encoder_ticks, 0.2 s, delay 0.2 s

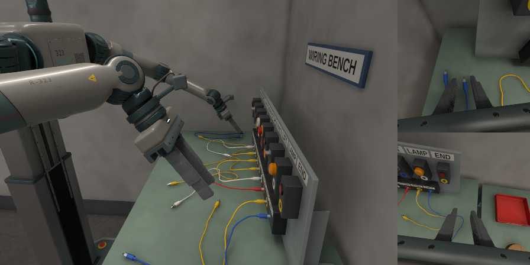R joints 79 71 -80 123 58 -70 56, 622 -389 321, 57 1 -82, 1 -100 0, 34. L joints 48 59 -71 76 47 -39 46, 719 571 55, 58 13 -81, 23 -97 0, 35. Torso joints 859. Base. Camera 667 -794 607, -13 91 -38, 99 12 -3
2946,2859,1137,3451,2713,1250,2682,34,2597,2721,1244,2907,2582,1608,2569,35,859,0,0,2048

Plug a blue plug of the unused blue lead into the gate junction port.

2946,2859,1137,3451,2713,1250,2682,34,2582,2695,1221,2859,2565,1652,2584,34,859,0,0,2048
